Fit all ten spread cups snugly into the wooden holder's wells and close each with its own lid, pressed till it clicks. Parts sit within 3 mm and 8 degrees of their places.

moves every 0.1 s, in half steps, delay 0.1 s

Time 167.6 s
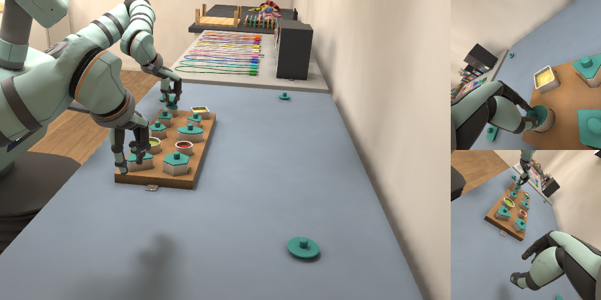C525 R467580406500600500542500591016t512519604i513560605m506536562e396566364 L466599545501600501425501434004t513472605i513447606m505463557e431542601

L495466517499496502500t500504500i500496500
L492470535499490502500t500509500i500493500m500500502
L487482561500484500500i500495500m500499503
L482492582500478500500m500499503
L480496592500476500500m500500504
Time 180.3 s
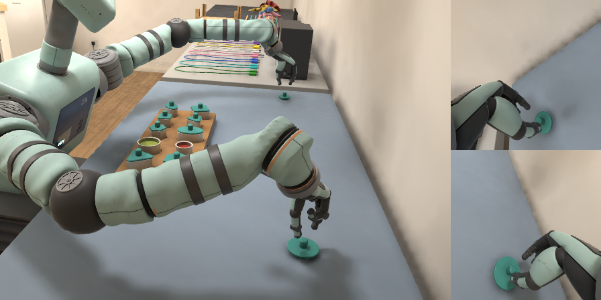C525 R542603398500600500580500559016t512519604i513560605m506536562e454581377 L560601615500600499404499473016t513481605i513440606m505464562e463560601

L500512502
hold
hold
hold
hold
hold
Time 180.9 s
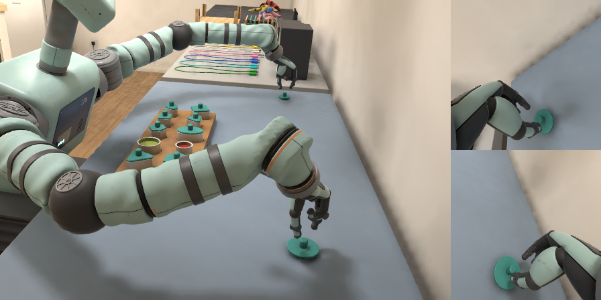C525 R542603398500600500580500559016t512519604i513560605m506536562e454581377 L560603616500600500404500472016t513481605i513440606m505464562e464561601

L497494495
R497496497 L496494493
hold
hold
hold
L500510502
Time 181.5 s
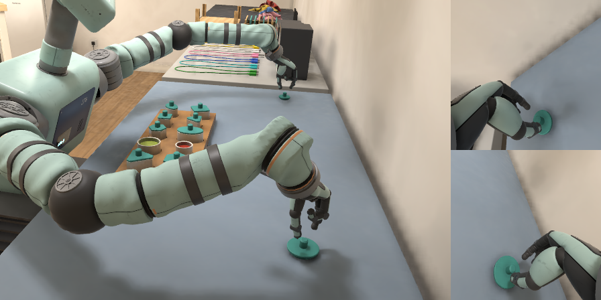C525 R541603398500600500580500559016t512519604i513560605m506536562e454581377 L560603615500600500404500472016t513481605i513440606m505464562e464560601

L499524504t500496500i500503500
L497526503t500494500i500506500
L496520501
L496510499t500495500i500506500
Lt500495500i500506500
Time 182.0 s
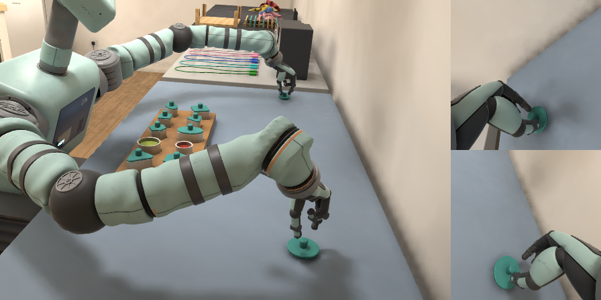C525 R542603398500600500580500559016t512519604i513560605m506536562e454581377 L560609616500600500404500472008t513475605i513446606m505464562e464562602

Lt500495500i500506500
Lt500495500i501506500
Lt501496498i501505498
Lt501495498i501506498m500500498
Lm500500497
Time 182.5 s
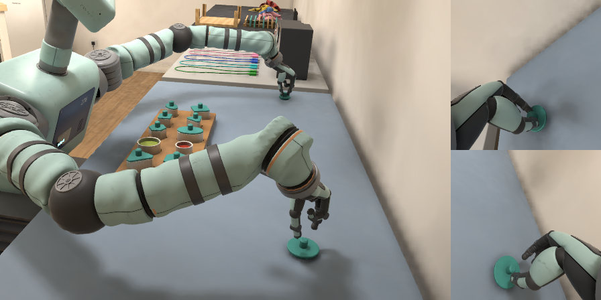C525 R541603398500600500580500559016t512519604i513560605m506536562e454581377 L560609616500600500404500472003t513473605i513450606m505464562e464563602

hold
L496494499i501505498m500500497
L496480499
L497464497
L495446495500502500500e507484489
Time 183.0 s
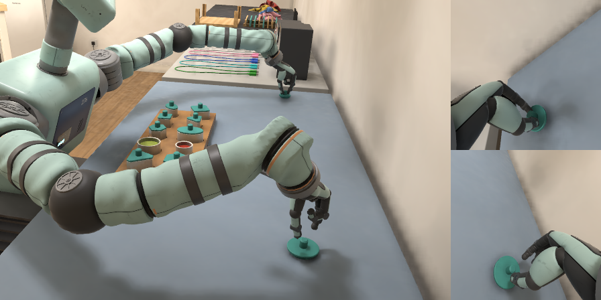C525 R542603398500600500580500559016t512519604i513560605m506536562e454581377 L560606616500600500404500472003t513473604i514450605m506463558e464562601

L491430487500506500500m500500498e501474486
L478426466500514500500
L465432442500520500500
L455450423500526500500
L447472415500528500500
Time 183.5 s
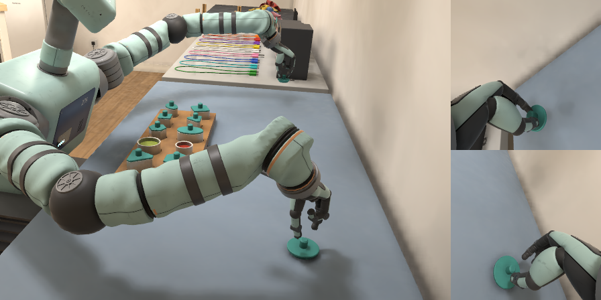C525 R542603398500600500580500559016t512519604i513560605m506536562e454581377 L556590607500600500401500483003t513473604i514450605m506463556e459555603

L447488413498528500500
L448496411498530501500
L448498409500530502500
L448496409500528502500
L446496411498528501500
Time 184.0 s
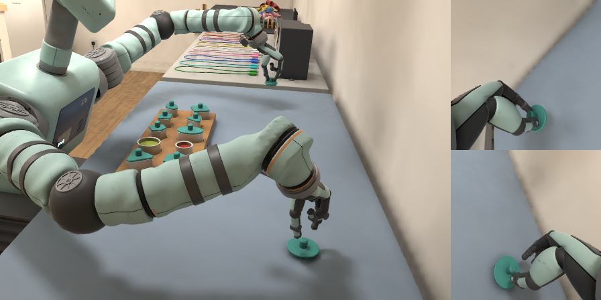C525 R542603398500600500580500559016t512519604i513560605m506536562e454581377 L540589581501600501401500513003t513473604i514450605m506463556e448554610

L446496411498530501500
L446498410498530501500
L448498409498530501500
L448498411500530502500e508492494
L448498411500528502500e511486490
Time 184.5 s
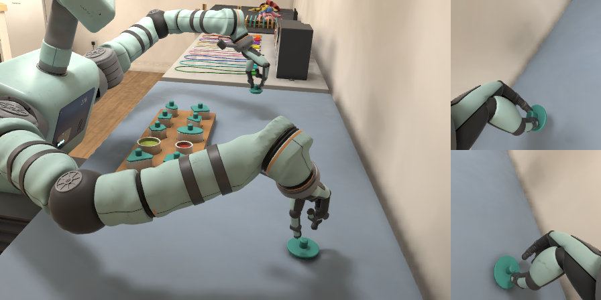C525 R541603398500600500580500559016t512519604i513560605m506536562e454581377 L528588559500600500407500537003t513473604i514450605m506463556e446554611

L446498410498528501500
L446498410498530500500
L448498411500530500500
L448498409500530502500
L448496411498528501500
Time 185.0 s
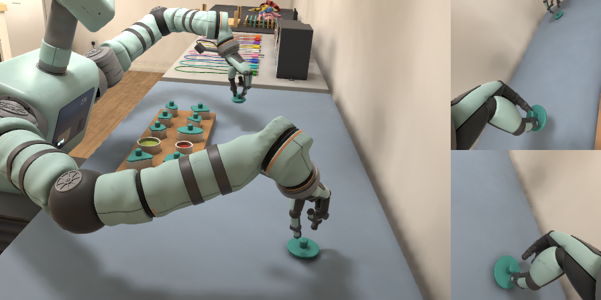C525 R541603398500600500580500559016t512519604i513560605m506536562e454581377 L514588535501600501420500560003t513473604i514450605m506463556e449551608

L447496413498528501500
L447498413500530500500
L448498411500530500500
L448496411498528501500e544482453
L447496413498528501500e542478448
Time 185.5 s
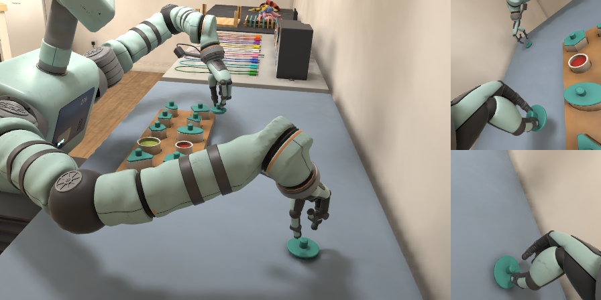C525 R542603398500600500580500559016t512519604i513560605m506536562e454580377 L499588508500600500442500581003t513473604i514450605m506463556e461546597

L449498415498528500500e545486443
L449504415498528500500e546490439
L449518415500528500500e549496436
L452532420500528500500
L461532439498522501500
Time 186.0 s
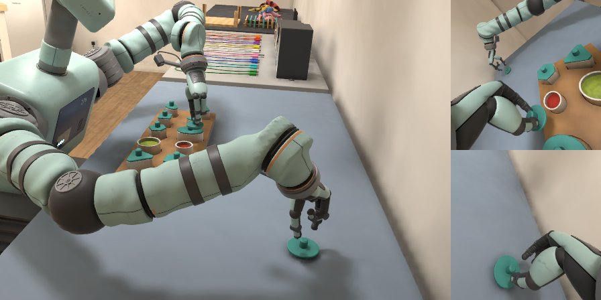C525 R541603398500600500580500559016t512519604i513560605m506536562e454581377 L486592486500600501463499593003t513473604i514450605m506463556e471543583

L475524461498516501500
R497496503 L488514483
L495502497
L498498501498500500500
hold
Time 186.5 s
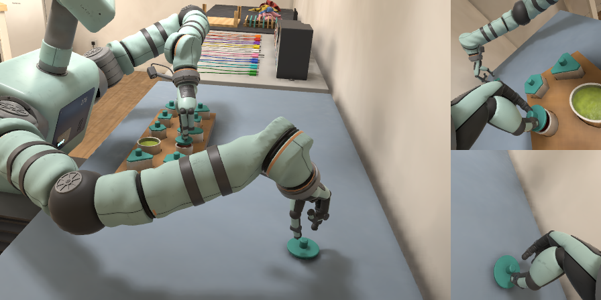C525 R541603398500600500580500559016t512519604i513560605m506536562e454581377 L482596479500600500472500596003t513473604i514450605m506463556e477545575

hold
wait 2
L499498504
L499498506
hold
hold
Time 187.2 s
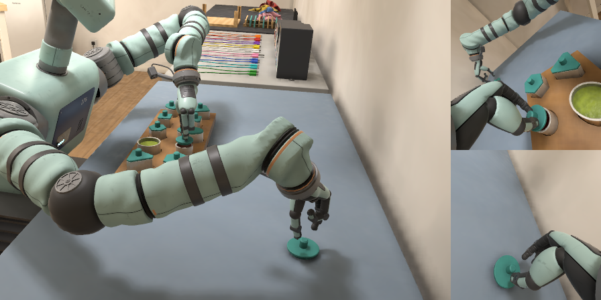C525 R541603398500600500580500559016t512519604i513560605m506536562e454581377 L482597479500600499472500596003t513473604i514450605m506463556e477545575

hold
L498498501502500500500
L498498500504500499500
L499498498504500499500
L498502500
L498506500
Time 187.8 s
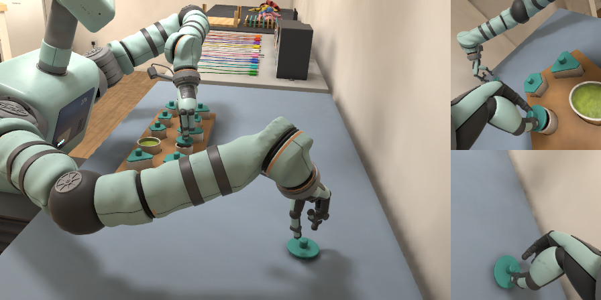C525 R541603398500600500580500559016t512519604i513560605m506536562e454581377 L482597479500600502472498596003t513473604i514450605m506463556e477545574

L498508501
L498508501
L498506501
L498508501i500503499
L500510502
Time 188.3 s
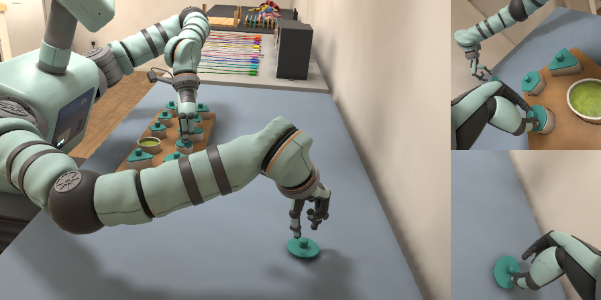C525 R541603398500600500580500559016t512519604i513560605m506536562e454581377 L482599479500600502472498596003t513473605i514451605m506463556e478546574

L500512502
L500516502502500500500
L500518502
L500498500500500500500
L500498502
